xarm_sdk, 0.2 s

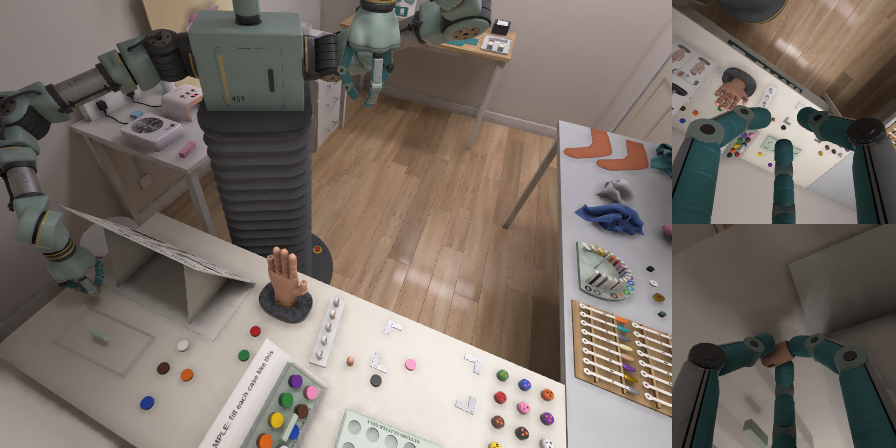R 463 -441 46, 0 0 -100, -16 99 0, 16, tips 0 -18 147, 12 7 146, -13 8 146. L 375 250 540, 0 0 -100, -57 82 0, 27, tips 0 22 147, 19 -11 147, -19 -11 146. Base. Camera 998 110 844, -67 11 -73, 10 99 6
right.set_servo_cartesian([462.5, -440.7, 46.4, -179.8, 0.0, -170.9])
right.set_gripper_position(94)
right.move_thumb(0.0, -18.1, 146.5)
right.move_index(11.8, 6.8, 145.9)
right.move_middle(-13.4, 8.4, 146.3)
left.set_servo_cartesian([375.4, 249.9, 539.6, 179.9, -0.2, -145.0])
left.set_gripper_position(164)
left.move_thumb(0.0, 22.1, 146.8)
left.move_index(18.6, -10.9, 146.6)
left.move_middle(-18.6, -11.0, 146.5)
base.move(0.0, 0.0, 0.0)

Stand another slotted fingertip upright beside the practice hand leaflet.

right.set_servo_cartesian([463.0, -440.3, 54.9, -179.8, -0.1, -170.9])
right.set_gripper_position(7)
right.move_thumb(0.0, -13.5, 144.8)
right.move_index(8.3, 5.0, 144.3)
right.move_middle(-9.0, 3.9, 144.2)
left.set_servo_cartesian([375.5, 250.0, 539.5, 180.0, -0.2, -145.0])
left.set_gripper_position(168)
left.move_thumb(0.0, 22.4, 147.0)
left.move_index(18.7, -11.4, 146.7)
left.move_middle(-18.8, -11.2, 146.6)
base.move(0.0, -0.1, 0.0)
